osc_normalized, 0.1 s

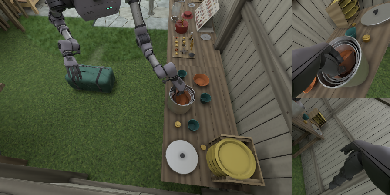R 285 -303 1094, 52 -19 -83, 84 26 47, 96, tips 15 -12 123, 26 105 124, 5 106 125, -16 106 122, -40 102 103. L 626 322 951, -5 -3 -100, -86 -51 5, 1, tips 15 -40 123, 21 -57 125, 5 -55 125, -12 -43 55, -28 -40 50. Base. Camera 1066 -109 1867, -47 19 -86, 41 91 -2

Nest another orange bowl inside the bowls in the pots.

[0.000, 0.000, 0.000, 0.000, 0.000, 0.000, -1.00, 0.000, 0.000, 0.000, 0.000, 0.000, 0.000, 0.000, 0.000, 0.000, 0.000, 0.000, 0.000, 0.000, 0.000, 0.000, 0.000, 0.000, 0.000, 0.000, 0.000, 0.000, 0.96, 0.000, 0.000, 0.000, 0.000, 0.000, 0.000, 0.000, 0.000, 0.000, 0.000, 0.000, 0.000, 0.000, 0.000, 0.000, 0.000, 0.000, 0.000]
